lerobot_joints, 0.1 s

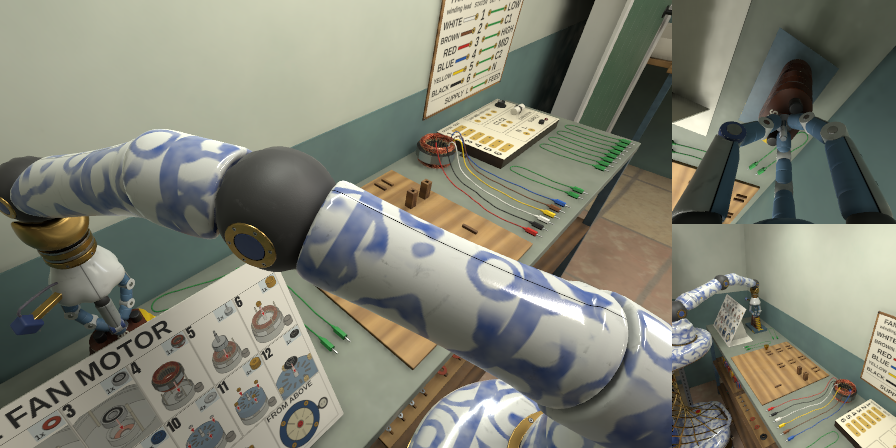R joints -14 67 0 42 0 71 25, 684 158 129, 0 1 -100, 98 -19 0, 12, tips 0 -13 147, 12 7 147, -14 8 147. Torso joints 586. Base. Camera 204 243 632, 44 -62 -65, -81 -58 0
{"j1.pos": -14.0, "j2.pos": 66.6, "j3.pos": 0.0, "j4.pos": 41.5, "j5.pos": 0.5, "j6.pos": 71.5, "j7.pos": 24.7, "grip.pos": 8, "thumb_x.pos": 0.0, "thumb_y.pos": -12.6, "thumb_z.pos": 146.9, "index_x.pos": 12.0, "index_y.pos": 6.6, "index_z.pos": 147.2, "middle_x.pos": -13.6, "middle_y.pos": 7.8, "middle_z.pos": 147.1, "t1.pos": 586.0, "forward.pos": 0.0, "left.pos": 0.0, "turn_left.pos": 0.0}

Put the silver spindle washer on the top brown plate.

{"j1.pos": -14.0, "j2.pos": 66.6, "j3.pos": 0.0, "j4.pos": 41.5, "j5.pos": 0.5, "j6.pos": 71.4, "j7.pos": 24.7, "grip.pos": 0, "thumb_x.pos": 0.0, "thumb_y.pos": -8.6, "thumb_z.pos": 144.4, "index_x.pos": 5.5, "index_y.pos": 3.1, "index_z.pos": 143.2, "middle_x.pos": -6.6, "middle_y.pos": 3.7, "middle_z.pos": 143.1, "t1.pos": 586.0, "forward.pos": 0.0, "left.pos": 0.1, "turn_left.pos": 0.0}
